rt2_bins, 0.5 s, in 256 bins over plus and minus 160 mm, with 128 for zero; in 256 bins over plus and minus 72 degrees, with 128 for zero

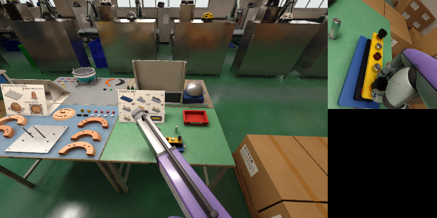R 609 350 115, 0 0 -100, -21 -98 0, 23, tips 15 27 122, 21 65 123, 4 66 123, -12 61 119, -28 63 107. Base. Camera 39 187 894, 74 13 -66, 17 -98 0

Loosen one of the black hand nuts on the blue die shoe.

0 127 130 128 128 128 208 238 128 130 127 128 125 128 129 126 128 128 128 128 128 128 128 128 128 128
